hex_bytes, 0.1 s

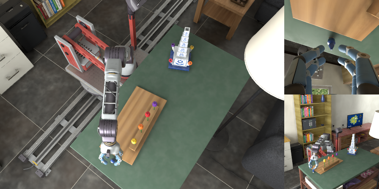R -180 1248 194, -5 91 -42, 99 0 -11, 34, tips 18 -25 147, 18 25 147, -18 24 146, -18 -25 147. Base. Camera 2158, -2 91 41, 100 2 0

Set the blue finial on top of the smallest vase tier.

7FC7FA851800800800CF780081E8008007EA8008007EA800800816800800800800
